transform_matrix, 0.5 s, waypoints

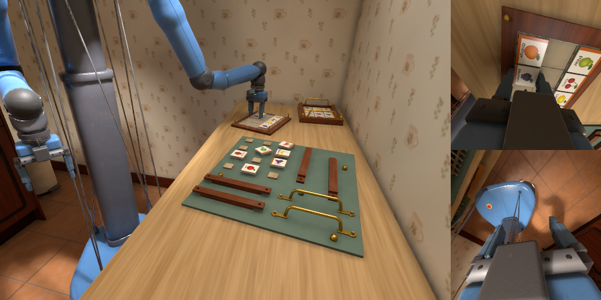R 159 -210 836, 0 0 -100, 0 -100 0, 94. L 97 691 828, 0 0 -100, 96 29 0, 47. Base. Camera 945 -206 1233, -69 57 -44, 63 77 0
right matrix: 1.000 0.000 0.000 0.159 0.000 -1.000 0.000 -0.210 0.000 0.000 -1.000 0.836; gripper: 0.094
left matrix: -0.290 0.957 0.004 0.097 0.957 0.290 -0.002 0.691 -0.003 0.003 -1.000 0.828; gripper: 0.047
base: 0.000 0.000 0.000

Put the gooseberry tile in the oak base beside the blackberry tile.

left matrix: -0.286 0.958 0.004 0.099 0.958 0.286 -0.001 0.688 -0.002 0.003 -1.000 0.837; gripper: 0.062
